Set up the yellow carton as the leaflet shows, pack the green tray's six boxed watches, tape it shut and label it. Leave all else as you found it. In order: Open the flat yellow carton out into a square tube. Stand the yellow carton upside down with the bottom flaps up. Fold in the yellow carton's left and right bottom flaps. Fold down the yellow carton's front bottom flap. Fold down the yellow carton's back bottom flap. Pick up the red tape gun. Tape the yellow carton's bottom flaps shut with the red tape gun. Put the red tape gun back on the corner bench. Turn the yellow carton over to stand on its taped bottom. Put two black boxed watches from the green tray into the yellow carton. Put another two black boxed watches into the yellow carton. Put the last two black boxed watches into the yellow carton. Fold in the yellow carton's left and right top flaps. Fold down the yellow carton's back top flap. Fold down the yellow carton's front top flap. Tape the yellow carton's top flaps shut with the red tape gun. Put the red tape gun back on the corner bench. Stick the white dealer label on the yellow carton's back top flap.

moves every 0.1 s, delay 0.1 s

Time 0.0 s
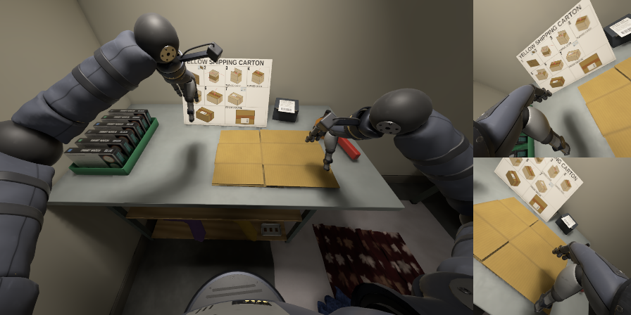C547 R563582335500600500492500600096t515488623i521606624m504606625r487607622l472604602e627574278 L468563367500600500508500400096t515512623i521394624m504394625r487393622l472396602e405548305 E495547

hold
R500498500 L500498500
R500492500e500493500 L500492500e500493500
R500485500e500485499 L500485500e500485500
R500479499e501478499 L500479499e499478500
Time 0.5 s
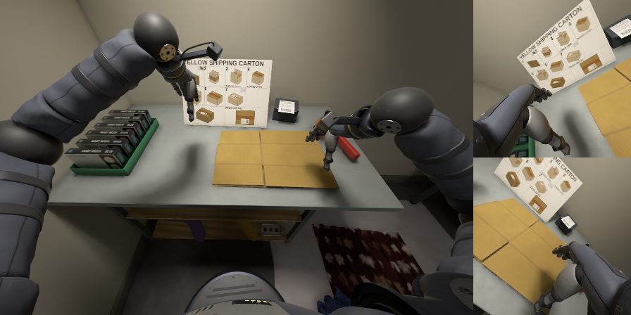C547 R563582335500600500492500600096t515488623i521606624m504606625r487607622l472604602e627575278 L468563367500600500508500400096t515512623i521394624m504394625r487393622l472396602e405548305 E495547

R500474499e499477502 L500474499e500476500
R500473500e499477503 L500472500e501475500
R500476501e499478502 L500476500e501477500
R500479500e500479500 L500480500e500480500
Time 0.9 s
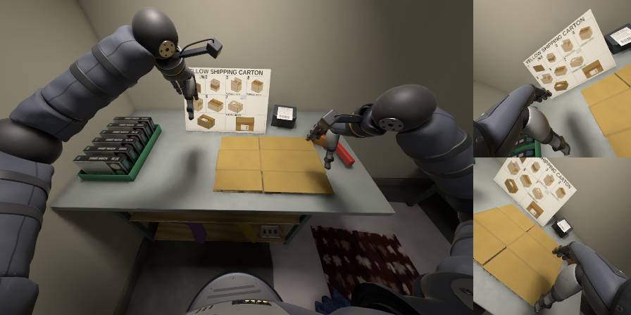C547 R563581335500600500492500600096t515488623i521606624m504606625r487607622l472604602e626575279 L468561367500600500508500400096t515512623i521394624m504394625r487393622l472396602e406548305 E495547

R500478500e500478500 L500479500e500479500
R500479500e500478499 L500479500e500479500
R500478500e500478500 L500478500e500478500
R500478499e500478500 L500479500e500478500
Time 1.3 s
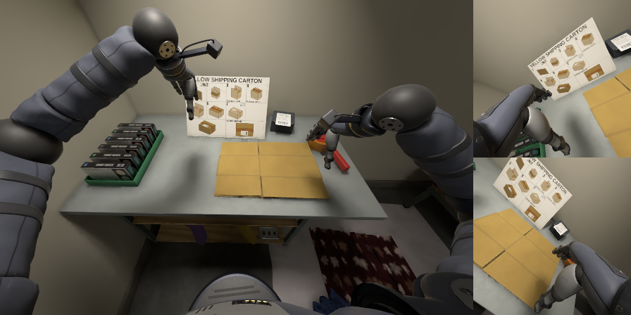C547 R563581335500600500492500600096t515488623i521606624m504606625r487607622l472604602e626575279 L468562367500600500508500400096t515512623i521394624m504394625r487393622l472396602e406548305 E495547

R500479499e500479500 L500478500e500479500
R500481500e500480499 L500480499e499480500
R500485500e501480496 L500485499e498482499
R500491500e501486497 L500492500e497489500
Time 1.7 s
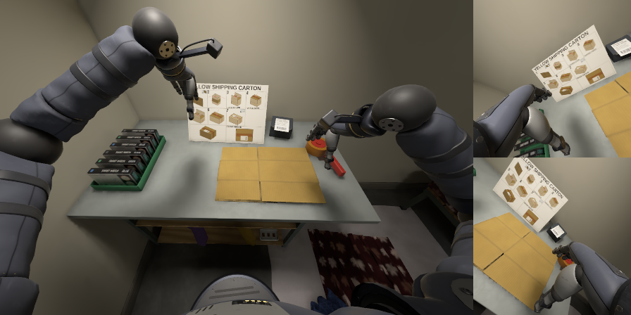C547 R563581335500600500492500600096t515488623i521606624m504606625r487607622l472604602e626575279 L468562366500600500508500400096t515512623i521394624m504394625r487393622l472396602e406548305 E495547

hold
hold
hold
hold
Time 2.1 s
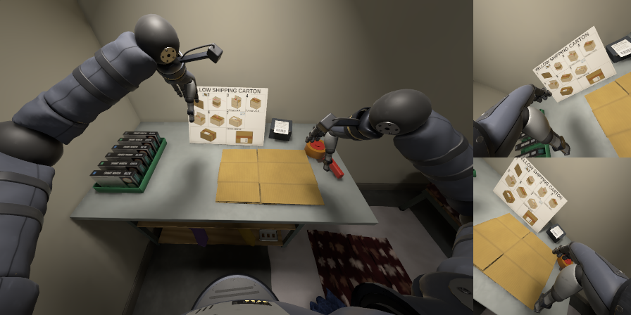C547 R563583335500600500492500600096t515488623i521606624m504606625r487607622l472604602e627574278 L468564366500600500508500400096t515512623i521394624m504394625r487393622l472396602e405548305 E495547

hold
B495500506
B482500519
R499499499 L499499498 B469499533
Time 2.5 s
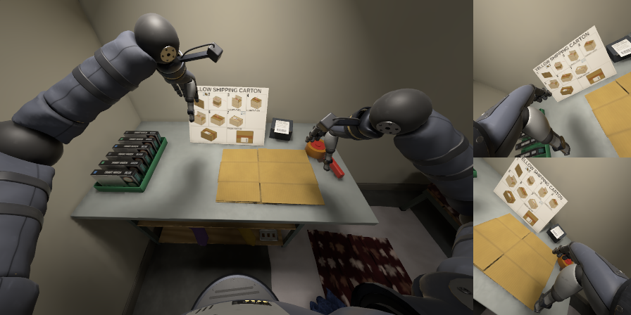C547 R563583335500600500492500600096t515488623i521606624m504606625r487607622l472604602e627574277 L468564366500600499508499400096t515512623i521394624m504394625r487393622l472396602e405548305 E495547

B465499539
L497496493 B472499531
hold
R503504506 L503504507
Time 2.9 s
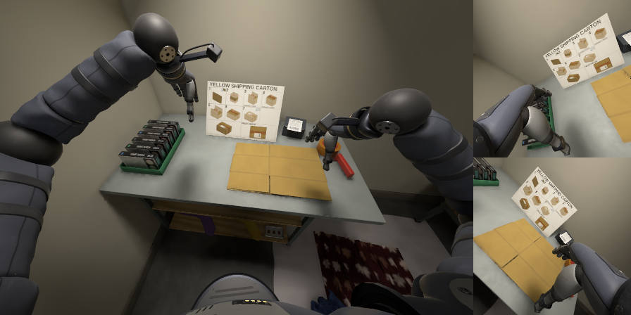C547 R563582336500600501492499600096t515488623i521606624m504606625r487607622l472604602e628575281 L467563367500600501508501400096t515512623i521394624m504394625r487393622l472396602e406548309 E495547

hold
hold
hold
hold
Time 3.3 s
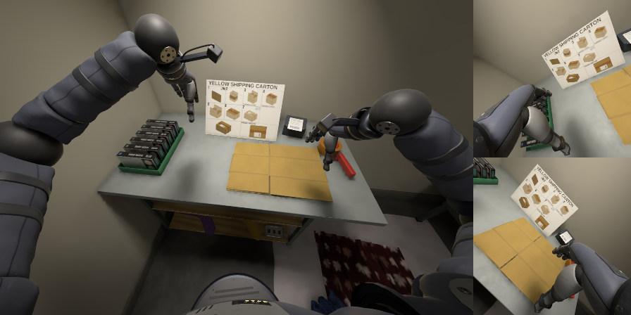C547 R563583335500600500492500600096t515488623i521606624m504606625r487607622l472604602e626574277 L467564366500600499508499400096t515512623i521394624m504394625r487393622l472396602e405548304 E495547

hold
hold
hold
hold
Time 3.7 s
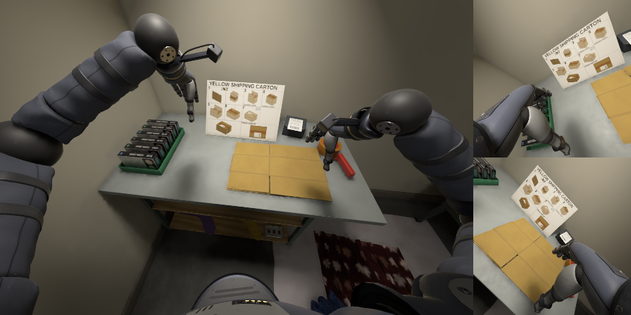C547 R563583335500600500492500600096t515488623i521606624m504606625r487607622l472604602e627574277 L467564366500600500508500400096t515512623i521394624m504394625r487393622l472396602e405548304 E495547

hold
E491496
E470488
E450479
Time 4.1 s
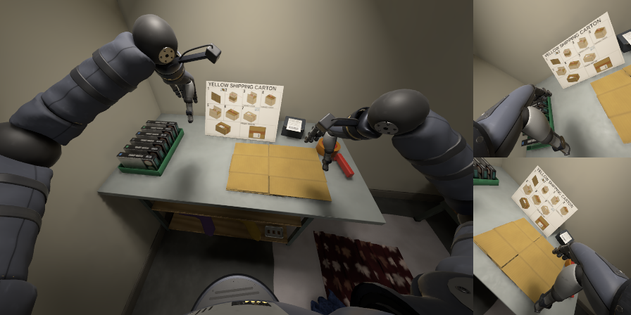C547 R561583336500600500490500600096t515488623i521606624m504606625r487607622l472604602e626575280 L465564366500600500510500400096t515512623i521394624m504394625r487393622l472396602e404548303 E494547

E444477
E458483
hold
hold
